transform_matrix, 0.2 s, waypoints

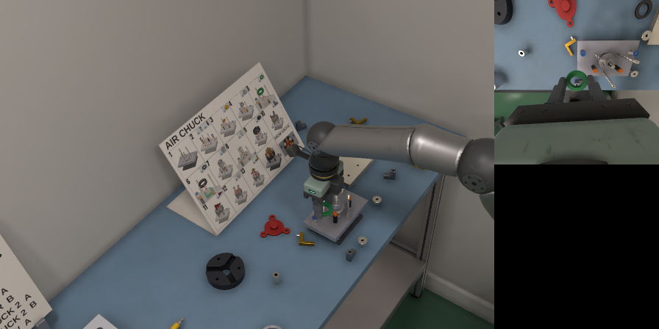R 584 219 154, 0 0 -100, 42 -91 0, 42. Base. Camera -197 790 1256, 64 -31 -70, -51 -85 -9
matrix: 0.906 0.422 -0.003 0.584 0.422 -0.906 0.004 0.219 -0.001 -0.005 -1.000 0.154; gripper: 0.042
base: 0.000 0.000 0.000

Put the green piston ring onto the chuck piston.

matrix: 0.924 0.383 -0.003 0.606 0.383 -0.924 0.004 0.184 -0.001 -0.005 -1.000 0.177; gripper: 0.031
